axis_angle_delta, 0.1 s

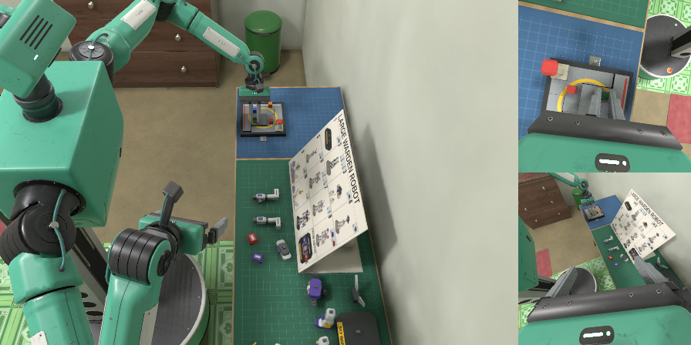R 371 -216 464, 27 70 -67, 96 -28 10, 110. L 504 467 37, 0 -43 -90, -100 1 0, 14. Base. Camera 483 -647 1186, 2 60 -80, 100 -3 0

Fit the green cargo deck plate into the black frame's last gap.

right position: 0.0 0.0 0.0; rotation: 0.36 -0.93 -0.07 0.1
left position: 0.0 -0.1 -0.3; rotation: 0.48 0.05 -0.88 0.1; gripper: 0.0
base: 0.0 0.0 0.0
